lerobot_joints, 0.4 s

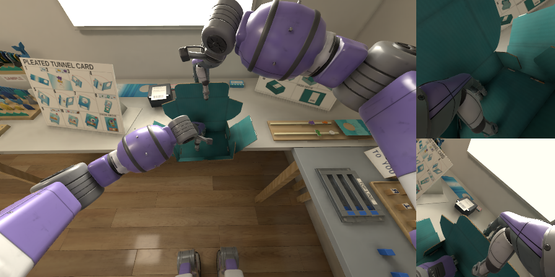R joints 109 27 -80 96 57 -75 54, 576 -11 1045, 1 0 -100, 96 28 1, 45, tips 15 2 124, 23 70 128, 4 53 125, -12 55 121. L joints 66 24 -66 98 21 -70 50, 513 8 817, -1 0 -100, -96 28 1, 64, tips 15 -7 124, 21 -88 125, 4 -83 125, -12 -87 122. Torso joints 453. Base. Camera 148 -5 1330, 59 -4 -80, -7 -100 0
{"right_j1.pos": 108.7, "right_j2.pos": 27.2, "right_j3.pos": -80.1, "right_j4.pos": 96.0, "right_j5.pos": 57.0, "right_j6.pos": -75.3, "right_j7.pos": 54.1, "right_grip.pos": 47, "right_thumb_x.pos": 15.5, "right_thumb_y.pos": 1.6, "right_thumb_z.pos": 124.1, "right_index_x.pos": 23.4, "right_index_y.pos": 70.1, "right_index_z.pos": 128.5, "right_middle_x.pos": 3.8, "right_middle_y.pos": 52.6, "right_middle_z.pos": 124.9, "right_ring_x.pos": -12.1, "right_ring_y.pos": 55.1, "right_ring_z.pos": 121.4, "left_j1.pos": 65.7, "left_j2.pos": 24.3, "left_j3.pos": -66.1, "left_j4.pos": 97.6, "left_j5.pos": 20.9, "left_j6.pos": -69.5, "left_j7.pos": 49.8, "left_grip.pos": 67, "left_thumb_x.pos": 15.2, "left_thumb_y.pos": -6.9, "left_thumb_z.pos": 124.4, "left_index_x.pos": 21.0, "left_index_y.pos": -88.2, "left_index_z.pos": 125.4, "left_middle_x.pos": 4.3, "left_middle_y.pos": -83.3, "left_middle_z.pos": 124.8, "left_ring_x.pos": -12.4, "left_ring_y.pos": -87.5, "left_ring_z.pos": 121.6, "t1.pos": 452.9, "forward.pos": 0.0, "left.pos": 0.0, "turn_left.pos": 0.0}

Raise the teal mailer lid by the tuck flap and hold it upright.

{"right_j1.pos": 108.8, "right_j2.pos": 27.1, "right_j3.pos": -80.0, "right_j4.pos": 95.7, "right_j5.pos": 57.1, "right_j6.pos": -75.2, "right_j7.pos": 53.8, "right_grip.pos": 17, "right_thumb_x.pos": 18.5, "right_thumb_y.pos": 28.6, "right_thumb_z.pos": 125.0, "right_index_x.pos": 23.4, "right_index_y.pos": 69.9, "right_index_z.pos": 128.5, "right_middle_x.pos": 4.4, "right_middle_y.pos": 54.0, "right_middle_z.pos": 124.2, "right_ring_x.pos": -12.1, "right_ring_y.pos": 54.9, "right_ring_z.pos": 121.4, "left_j1.pos": 65.7, "left_j2.pos": 23.8, "left_j3.pos": -66.4, "left_j4.pos": 95.6, "left_j5.pos": 22.4, "left_j6.pos": -69.5, "left_j7.pos": 49.0, "left_grip.pos": 71, "left_thumb_x.pos": 15.2, "left_thumb_y.pos": -6.8, "left_thumb_z.pos": 124.4, "left_index_x.pos": 21.0, "left_index_y.pos": -85.1, "left_index_z.pos": 125.4, "left_middle_x.pos": 3.2, "left_middle_y.pos": -97.5, "left_middle_z.pos": 126.7, "left_ring_x.pos": -12.4, "left_ring_y.pos": -87.4, "left_ring_z.pos": 121.6, "t1.pos": 452.4, "forward.pos": -0.2, "left.pos": 0.1, "turn_left.pos": 0.0}
